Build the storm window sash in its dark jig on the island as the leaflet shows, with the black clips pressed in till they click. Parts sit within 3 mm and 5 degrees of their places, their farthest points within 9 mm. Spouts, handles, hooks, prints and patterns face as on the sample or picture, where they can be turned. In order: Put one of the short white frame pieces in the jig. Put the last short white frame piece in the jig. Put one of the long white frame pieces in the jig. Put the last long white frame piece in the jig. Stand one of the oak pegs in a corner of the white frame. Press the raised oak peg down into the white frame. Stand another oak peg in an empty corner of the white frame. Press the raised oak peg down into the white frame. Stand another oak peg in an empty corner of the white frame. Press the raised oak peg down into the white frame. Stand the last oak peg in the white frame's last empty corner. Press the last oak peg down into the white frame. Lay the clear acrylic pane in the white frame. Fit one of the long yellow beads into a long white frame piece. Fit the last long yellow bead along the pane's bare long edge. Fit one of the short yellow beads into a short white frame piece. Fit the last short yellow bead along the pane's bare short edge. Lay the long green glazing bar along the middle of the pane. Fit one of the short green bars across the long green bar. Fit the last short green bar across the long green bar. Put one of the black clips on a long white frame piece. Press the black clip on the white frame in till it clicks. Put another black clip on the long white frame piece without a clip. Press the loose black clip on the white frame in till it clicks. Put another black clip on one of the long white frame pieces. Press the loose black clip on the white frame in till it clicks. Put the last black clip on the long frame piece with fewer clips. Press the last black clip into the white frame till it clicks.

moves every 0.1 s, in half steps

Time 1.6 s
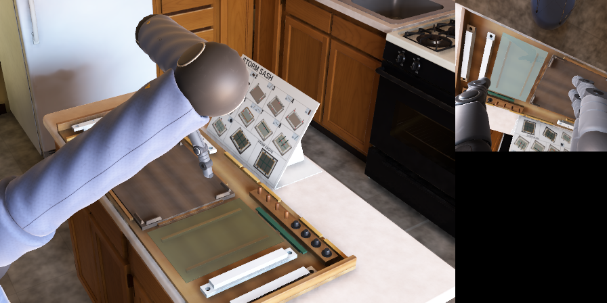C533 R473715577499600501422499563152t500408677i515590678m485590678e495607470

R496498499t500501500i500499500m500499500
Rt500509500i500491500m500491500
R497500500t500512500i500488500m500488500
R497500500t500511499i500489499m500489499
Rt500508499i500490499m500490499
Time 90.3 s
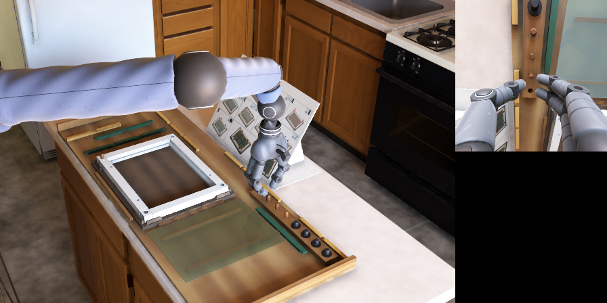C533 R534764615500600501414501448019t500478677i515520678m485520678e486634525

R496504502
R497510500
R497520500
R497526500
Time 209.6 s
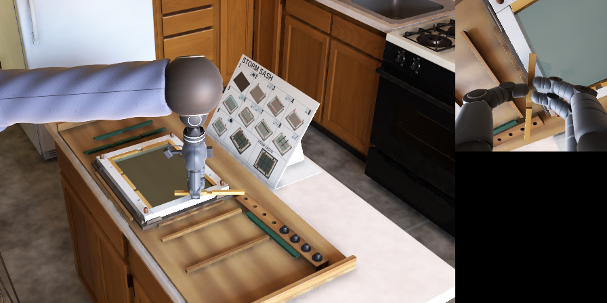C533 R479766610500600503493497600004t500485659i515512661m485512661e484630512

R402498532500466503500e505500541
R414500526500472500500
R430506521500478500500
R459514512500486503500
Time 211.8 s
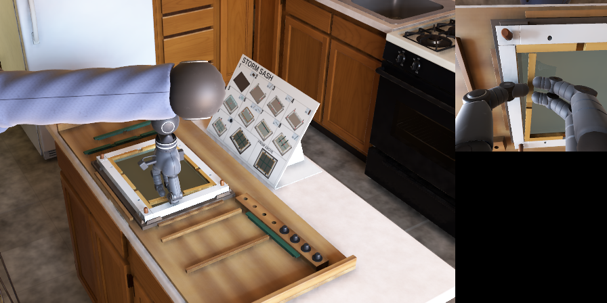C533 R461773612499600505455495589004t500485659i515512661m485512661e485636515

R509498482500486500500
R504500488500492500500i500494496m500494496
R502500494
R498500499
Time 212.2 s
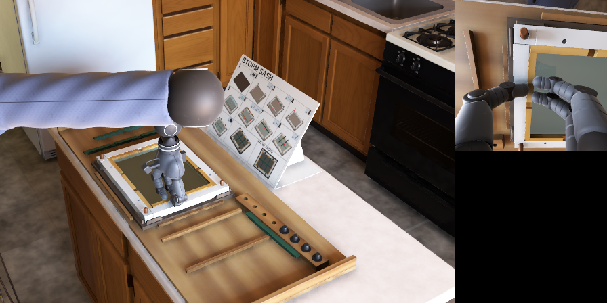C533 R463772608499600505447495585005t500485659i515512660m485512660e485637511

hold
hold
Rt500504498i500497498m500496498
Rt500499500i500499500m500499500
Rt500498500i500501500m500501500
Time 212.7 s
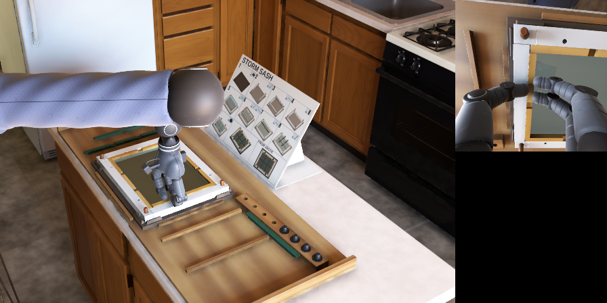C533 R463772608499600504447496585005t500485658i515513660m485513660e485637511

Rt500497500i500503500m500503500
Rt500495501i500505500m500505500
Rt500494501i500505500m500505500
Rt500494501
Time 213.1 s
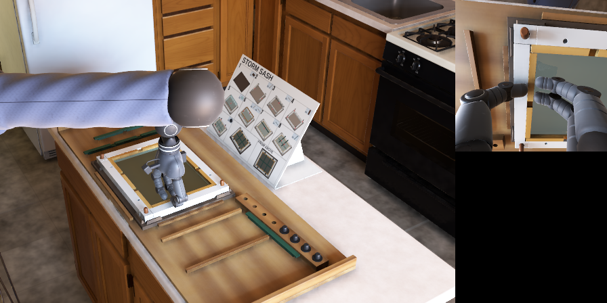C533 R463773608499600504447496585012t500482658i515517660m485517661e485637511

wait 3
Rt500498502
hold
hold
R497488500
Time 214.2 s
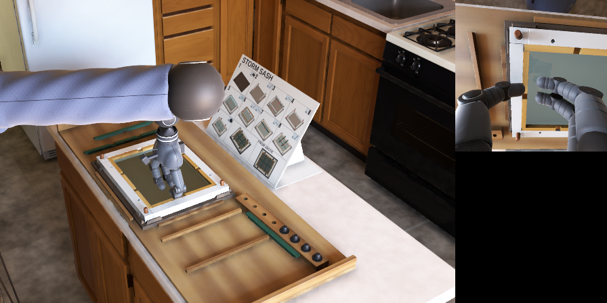C533 R461765612499600505447495585018t500478659i515519660m485518661e485633514

R453486587e506490601
R451494598e504498607
R451496598e498502608
R449498594500500500500
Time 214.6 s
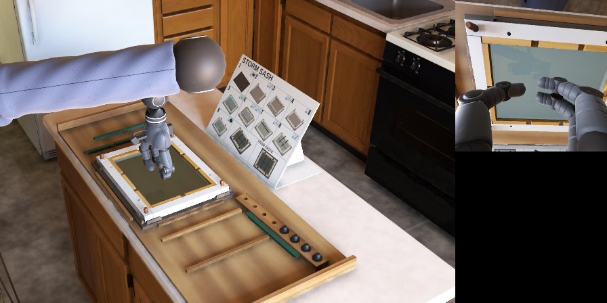C533 R453763630499600503446497584018t500479659i515519661m485519661e485631539

R449498594
R450496595498500499500e485506608
R450496595e480506609
R448496598e478508598
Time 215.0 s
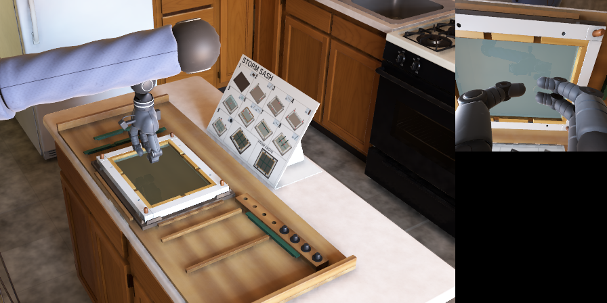C533 R440763653499600502447498584018t500479659i515519661m485519661e482632564

R447498595e473508594
R450498595501498498500e468510598
R450496595e464512597
R450498595500500500500e460514595
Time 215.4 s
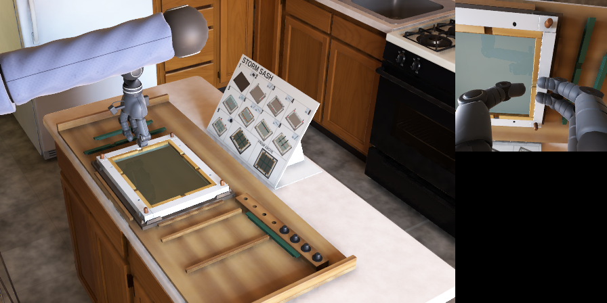C533 R431763672500600501446499584018t500479659i515519661m485519661e474633586

R449500594500500500500e457512590
R450506592
R456516584
R468536561
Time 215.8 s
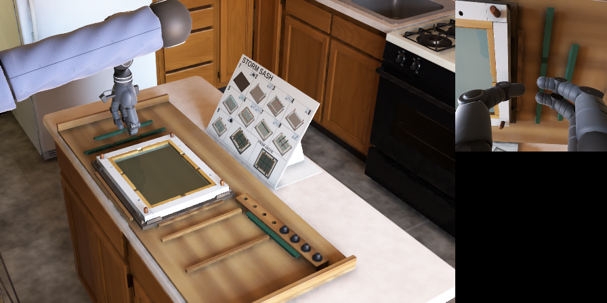C533 R419765695499600501446499584018t500479659i515519661m485519661e464637606

R480554535501500498500
R489548515e488534523
R496530505
R498514499
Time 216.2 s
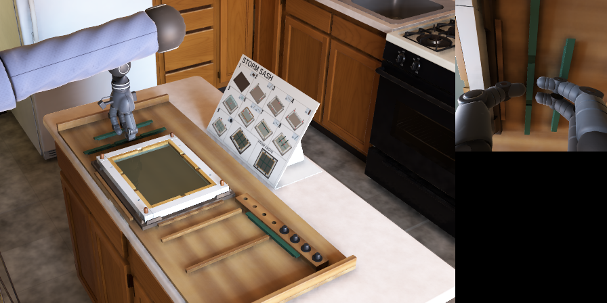C533 R416774701500600500446499584018t500479659i515519661m485519661e460643612

R497504498500498500500
hold
hold
hold
hold
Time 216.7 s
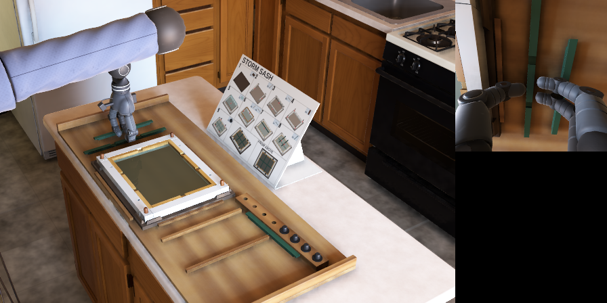C533 R416776700500600501445499584018t500479659i515519661m485519661e460644612

hold
R497504500
R499512502500502500500
R499516502
R497512500
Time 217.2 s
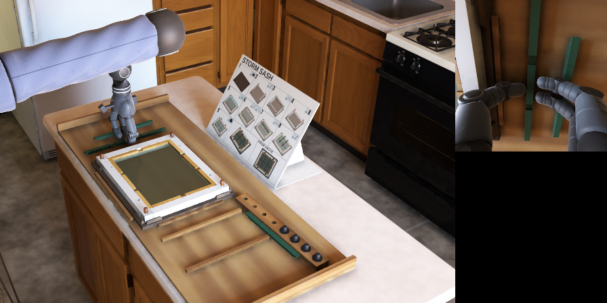C533 R417778700499600501446499584018t500479659i515519661m485519661e460646612

R497506500
hold
hold
Rt500505499i500495499m500495499
Rt500506499m500494499
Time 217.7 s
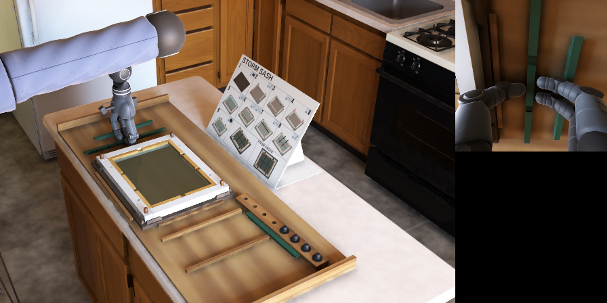C533 R417779700499600501446499584016t500480659i515518660m485518660e460647613

Ri500495500
Rt500503500i500495500m500495500
Rt500503500i500495500m500495500
Rt500500499i500499500m500499500
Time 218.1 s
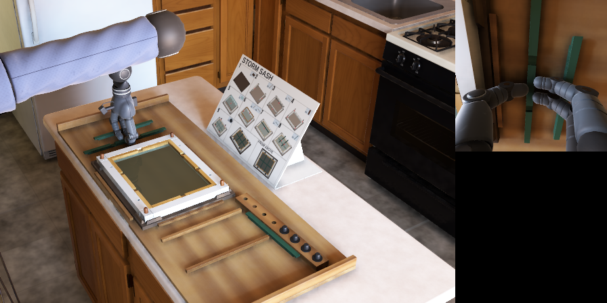C533 R417779701499600501446499584007t500484659i515513661m485513661e460646613

Rt500502497i500499498m500499498
hold
Rt500504499i500497499m500497499
Rt500504499
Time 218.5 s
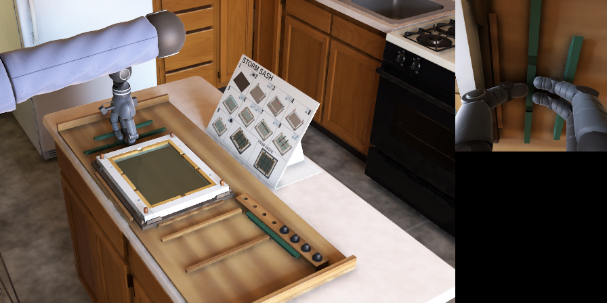C533 R417779700499600501446499584007t500484658i515513660m485513660e460647613

Ri500496499m500496499
Rt500505497m500495498
Ri500495498
R496498499
R496488499t500507497
R498474499t500507496i500494497m500494497
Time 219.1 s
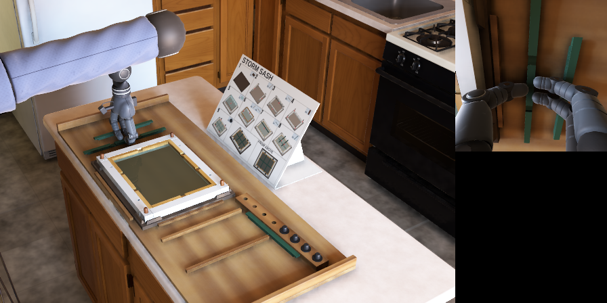C533 R416779700499600501446499584006t500484659i515513660m485513660e460646612

R501450496500496500500
R504432491500492500500t500508496m500493497e506450485
R512430477500482500500
R519442464500470500500
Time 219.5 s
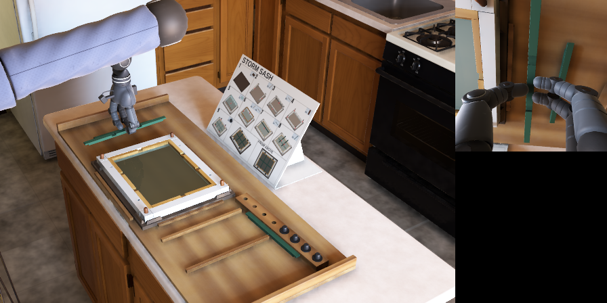C533 R418766697500600501440499580006t500484659i515513660m485513660e463636608

R524464458499464502500
R525484456499464502500
R526496454497464500500
R527498456498464499500e516480465
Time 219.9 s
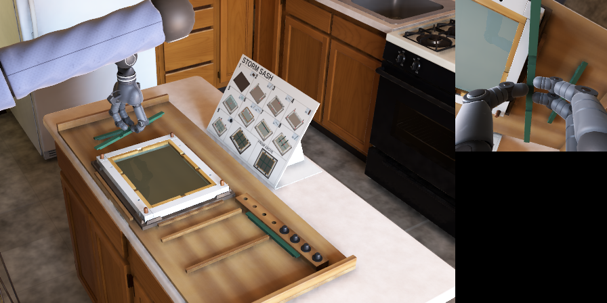C533 R424761687499600501420499560006t500484659i515513660m485513660e467630598

R526498454500464500500e518478459
R523496455499462502500
R526496454499462502500
R526498454499464502500
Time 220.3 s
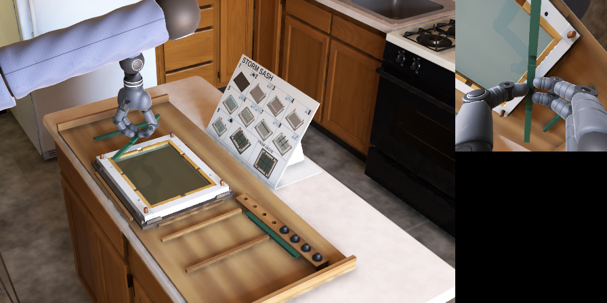C533 R431761677498600501406498534006t500484660i515513660m485513660e471625589

R526500454499464502500
R526498454500464500500
R524496453500464500500e511482461
R526496454500464500500e509482464
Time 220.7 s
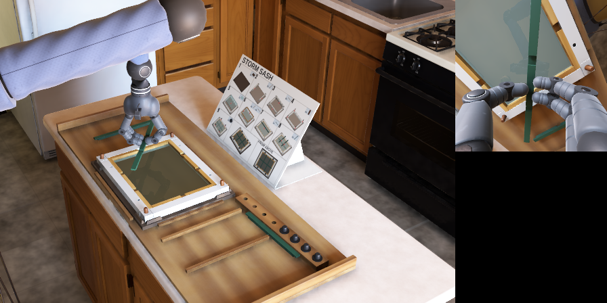C533 R437761668498600500401498510006t500484660i515513660m485513660e475621580

R525498456500464500500e510486463
R526498454499464502500
R525498456499464502500t500509494
R526498454500464500500
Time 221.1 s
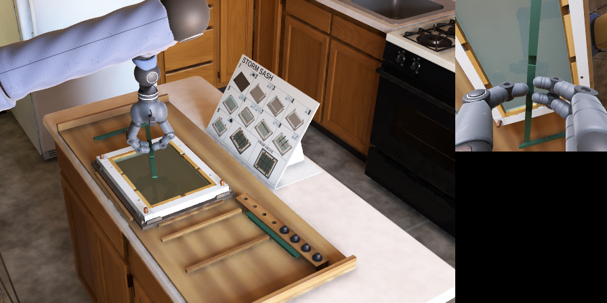C533 R444761657497600500402497478006t500484659i515513660m485513660e477618570

R526498454500462500500
R525500456500464500500e507486460
R520516463500470500500
R515534469498476499500e515534476
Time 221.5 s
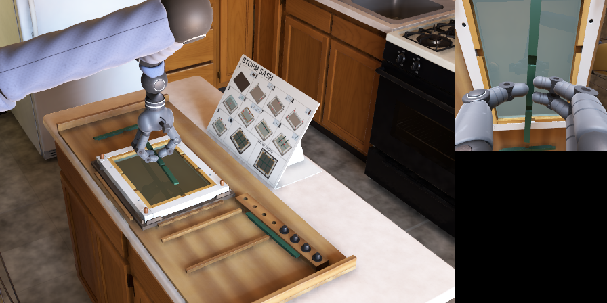C533 R449762648497600500411498455006t500484659i515513660m485513660e478615562

R507536483498486499500e517554483
R502528494500494500500e513546489
R497512500e506526495
hold
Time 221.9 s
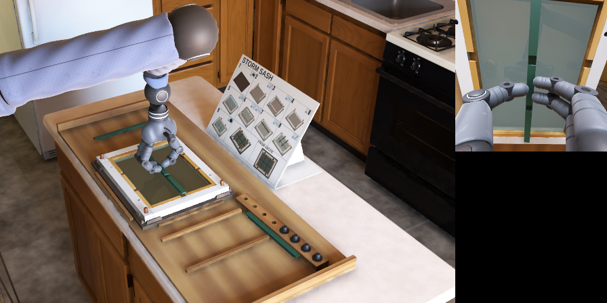C533 R451770645497600499416497446006t500484659i515513660m485513660e481624559

hold
hold
R497498500
hold
hold
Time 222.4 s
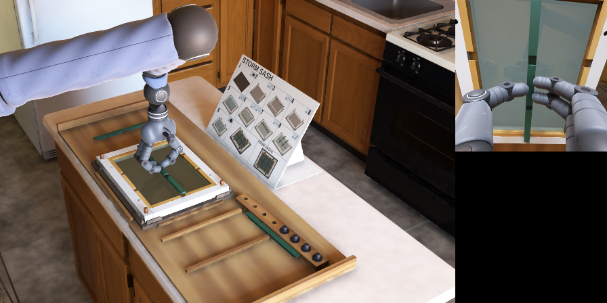C533 R451770645498600499415498447006t500484659i515513660m485513660e481624559

hold
R497498500501500498500
R497498500502500497500
R496500502502500497500
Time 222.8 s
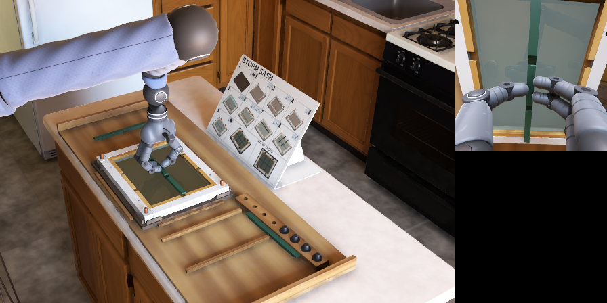C533 R451770645499600500415499447006t500484659i515513660m485513660e481624559

R496502502
R497502500
hold
hold
Ri500495498m500493496
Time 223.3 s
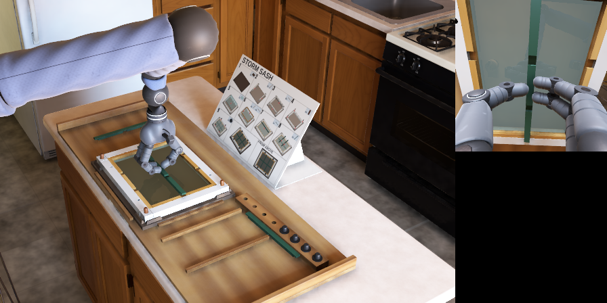C533 R451771645499600501415500447006t500484659i515513660m485513660e481624559

hold
hold
hold
hold
R496500499
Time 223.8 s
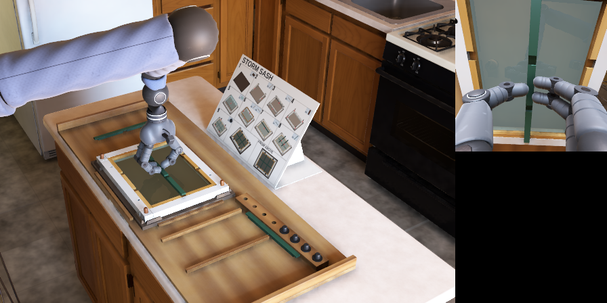C533 R451770645499600501415500447006t500484659i515513661m485513660e481624559

R496504499
R497508500
R497510500
R497508500
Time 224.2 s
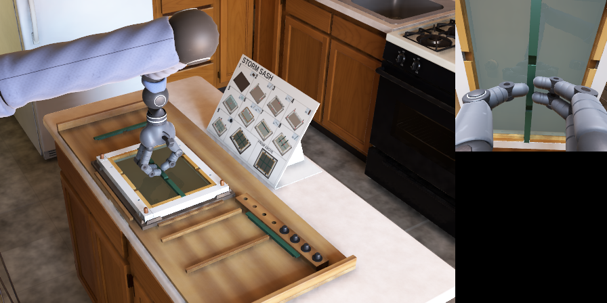C533 R451773645499600501415500447006t500484659i515513661m485513660e482626560

R497504500
hold
R497502500
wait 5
R496500502
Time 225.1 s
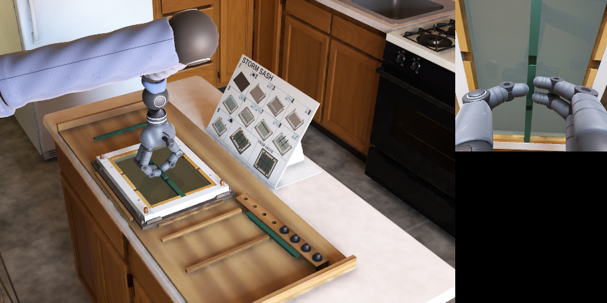C533 R451773645499600501415500447006t500484659i515513661m485513661e482626560

R496498502
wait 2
Rt500504497i500497499m500496498
Rt500500501i500499500m500499500
Rt500498500i500502500m500502500
Rt500497500i500503500m500503500
Rt500495500i500505500m500505500
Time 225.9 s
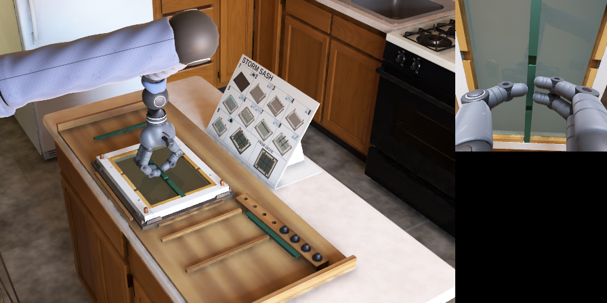C533 R451773645499600501415500447011t500482659i515515661m485515661e482626560

Ri500506500m500506500
Ri500504500m500504500
hold
hold
hold
Rt500500499
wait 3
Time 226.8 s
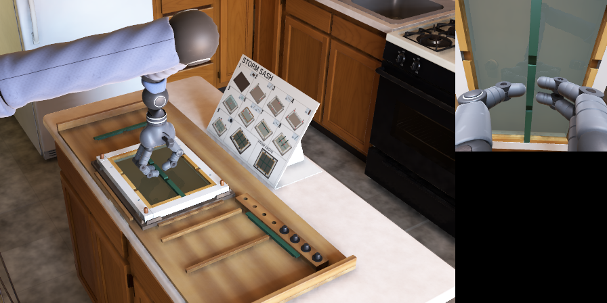C533 R451773645499600501415500447018t500479658i515520661m485520661e482626560

R497486500
R495474504500502497500
R488458513500508497500
R478450526500516500500e491476516
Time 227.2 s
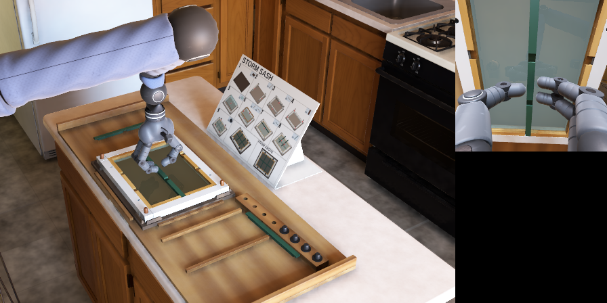C533 R450768646500600501414501449018t500479658i515520661m485520661e481623560

R469464542499526502500e490490535
R464486553500534500500e489508549
R459496556500536500500
R460496555500536500500
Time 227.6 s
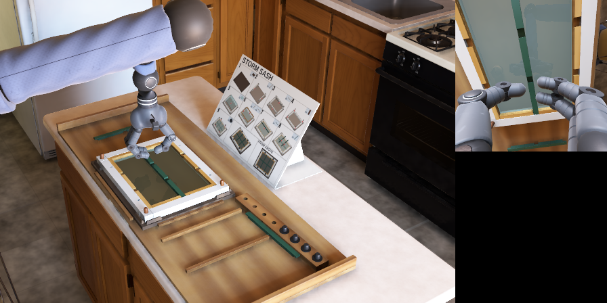C533 R443764657500600501404500471018t500479658i515520661m485520661e478623570

R460498555500536500500
R458500554500536500500
R457498555500536500500e484516553
R459498556501536498500
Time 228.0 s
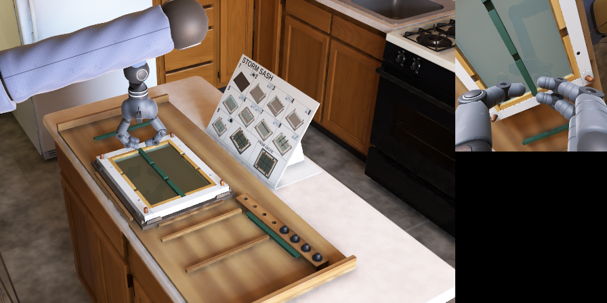C533 R434764669499600500400499499018t500479658i515520661m485520661e475627582

R459496556501534498500
R460498555500534500500
R460498555500536500500
R460498555500536500500
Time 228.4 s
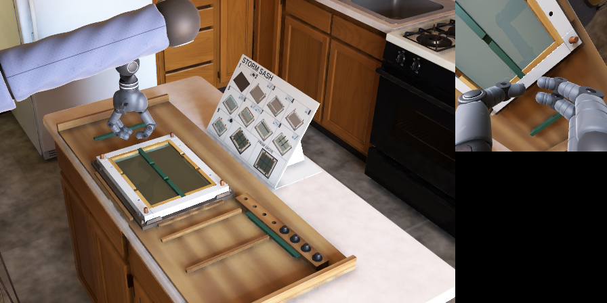C533 R427764680500600500403499523018t500479658i515520661m485520661e470631594

R460498555501536498500e475516551
R457498555501536498500
R457498555500536500500
R460498555500536500500
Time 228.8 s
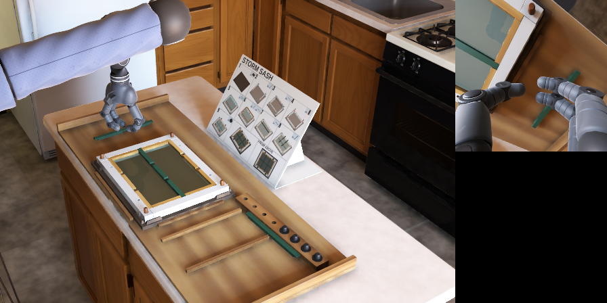C533 R417764694500600500415500552018t500479658i515520661m485520661e464635606

R460498555501534498500
R460498555501534498500
R458506554503536500500e469526546
R459516552503534500500e458510554
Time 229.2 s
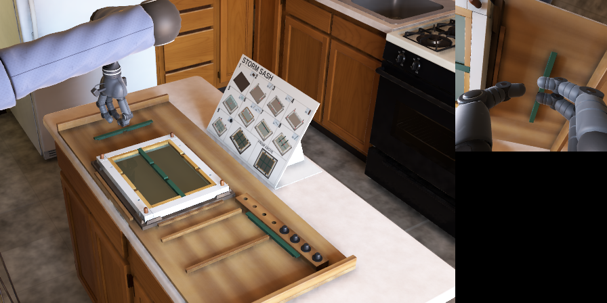C533 R408764706500600500432500574018t500479658i515520661m485520661e457640617

R469536542500526500500e458502551
R480552527500518500500e471524536
R491544513
R496528502
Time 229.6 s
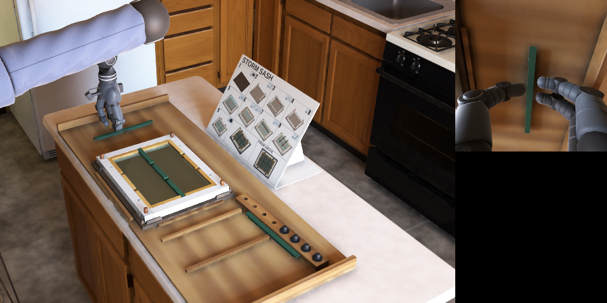C533 R404774713500600500444500583018t500479658i515520661m485520661e450644625

R498512499
hold
hold
hold
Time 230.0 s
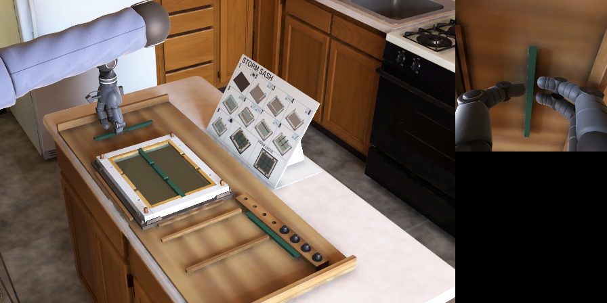C533 R404776713500600500444500583018t500479658i515520661m485520661e450645625

hold
hold
R498506499
R497514498
R497516498
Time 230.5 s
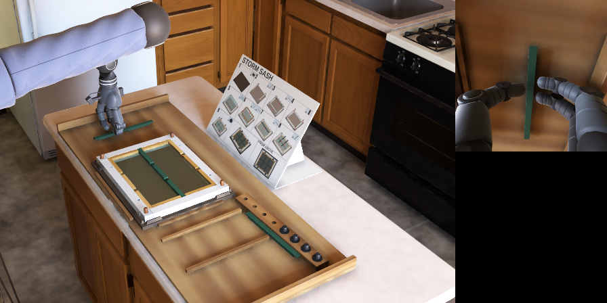C533 R404777712500600500444500583018t500479658i515520661m485520661e450646625

R497514500
hold
hold
Rt500504500i500495499m500495499
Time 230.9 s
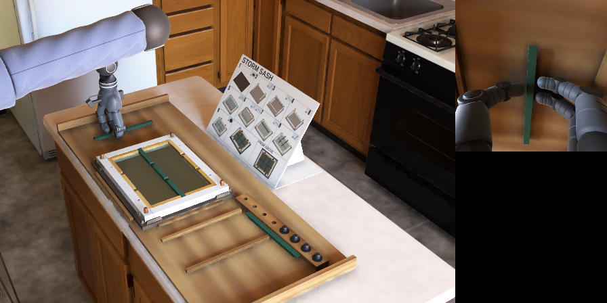C533 R404780712500600500444500583018t500479658i515520661m485520661e450648626

R498498499t500505500i500494499m500494499
hold
Rt500503500i500495500m500495500
Rt500503500i500495500m500495500
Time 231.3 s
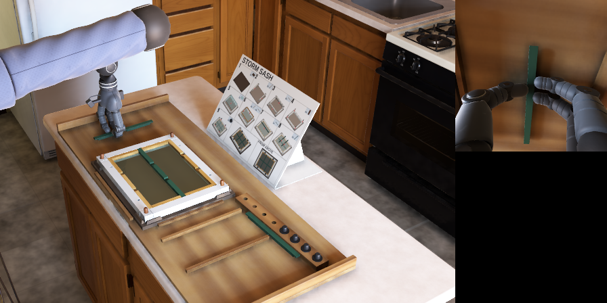C533 R404780712500600500444499583008t500484658i515514660m485514660e450648625

Rt500499500i500500499m500501500
Rt500502498i500499498m500499498
hold
Rt500503499i500498500m500497500
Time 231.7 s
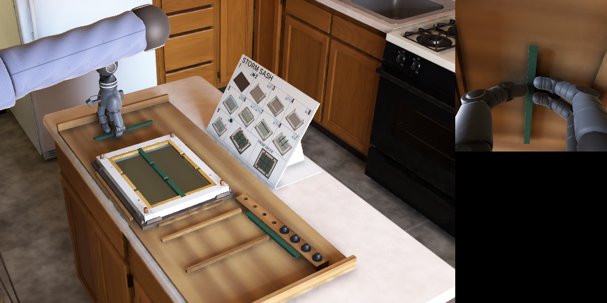C533 R404780712500600500444500583007t500484658i515513659m485513659e450648625

Rt500503499i500497500m500497500
Rm500497499
Rt500505498i500496499m500496499
hold
R497498500
R497490500t500506497i500495498m500495498
R498476499t500507496i500494497m500494497
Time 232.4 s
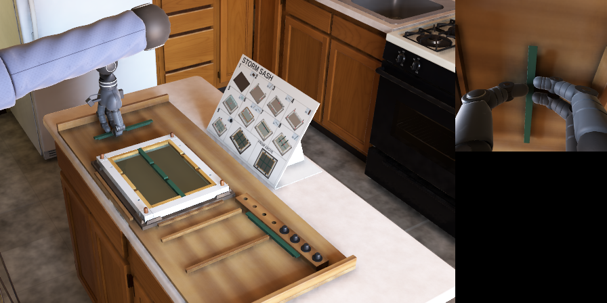C533 R404778712500600500444500583006t500484659i515513660m485513660e450647625

R501454496500502500500
R502438487t500508495i500493497m500493497e513462482
R514432468e525454466
R525438446500500500500e539458447
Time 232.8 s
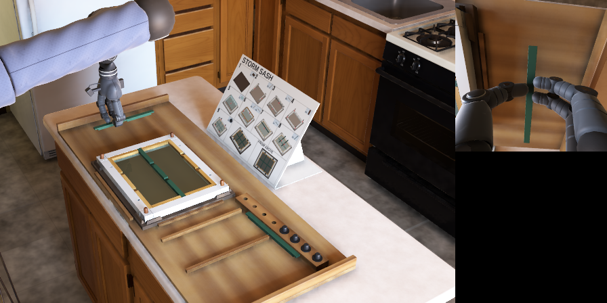C533 R406765707500600501444499583006t500484659i515513660m485513661e453639620

R535460429e550472432
R541480416e555486421
R545492411499502502500e553490417
R543498410502502501500e552494412
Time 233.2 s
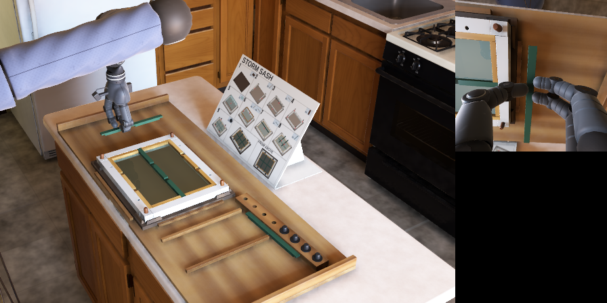C533 R416761689499600502445498584006t500484659i515513661m485513661e465634603

R543498410e548494411
R545498409e545496409
R543498410499502502500e541500406
R542498412e537502408
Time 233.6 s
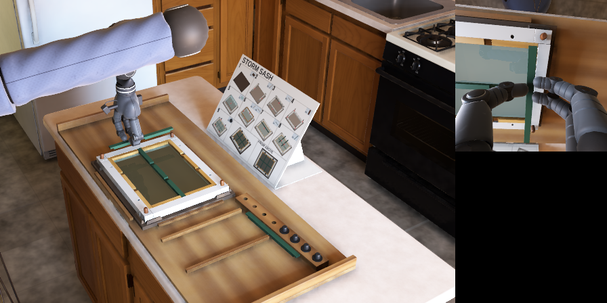C533 R427761668499600503446497584006t500484659i515513661m485513661e475632582

R542500412e533498408
R540504415500500500500e529498407
R531520434500502500500
R521534458
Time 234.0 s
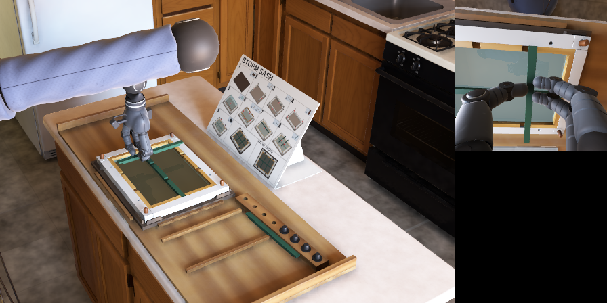C533 R435765652498600504447496584006t500484659i515513661m485513661e482632563

R507536480
R501524496
R496512502
hold
